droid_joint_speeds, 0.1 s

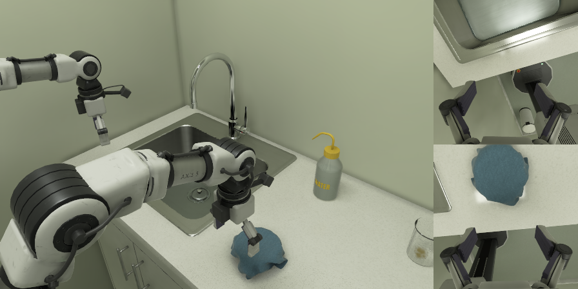R joints 150 8 79 -7 -69 2, 596 -314 1038, 1 0 -100, -7 -100 0, 96. L joints 154 -5 74 5 -80 -19, 577 201 1108, 0 0 -100, -35 -94 0, 96. Torso joints 519. Camera 210 -680 1632, 58 61 -54, 70 -71 -5

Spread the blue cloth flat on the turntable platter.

[0.35, 0.07, 0.43, -0.13, 0.07, -0.29, 0.00, -0.01, 0.00, -0.01, 0.00, 0.00, 0.00, 0.00, 0.000]
